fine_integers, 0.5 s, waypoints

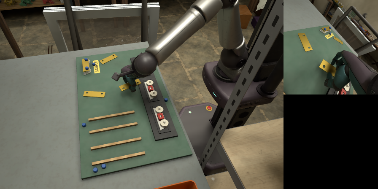R 560 23 58, 0 0 -100, 27 -96 0, 16, tips 17 25 107, 17 68 108, 6 44 63, -10 42 57, -22 41 52. Base. Camera 655 669 737, -15 -65 -75, -97 23 1
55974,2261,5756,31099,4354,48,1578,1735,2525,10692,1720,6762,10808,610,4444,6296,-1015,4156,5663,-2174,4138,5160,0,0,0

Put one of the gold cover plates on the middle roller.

52788,3082,5792,29469,10819,3,64,1806,3227,10450,1835,6092,10566,610,4464,6255,-1030,4364,5539,-2183,4152,5046,-1,-2,0
